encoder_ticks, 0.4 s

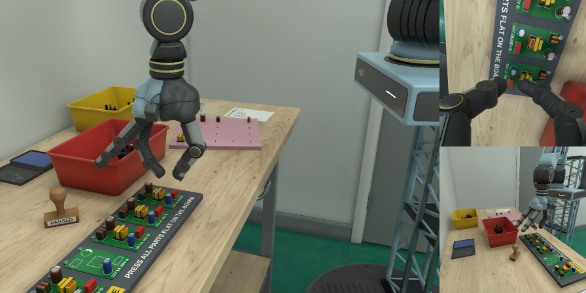R joints -37 36 -13 111 13 32 25, 622 274 98, 3 0 -100, 98 -18 3, 15, tips 0 -20 176, 30 123 159, 0 18 178, -30 124 157. Torso joints 563. Camera 507 962 431, 2 -92 -39, -100 -2 0
1630,2460,1899,3310,2199,2417,2335,15,0,-20,176,30,123,159,0,18,178,-30,124,157,563

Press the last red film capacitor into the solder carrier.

1724,2402,1906,3429,2198,2362,2212,15,0,-19,175,30,125,156,0,18,178,-30,125,157,563
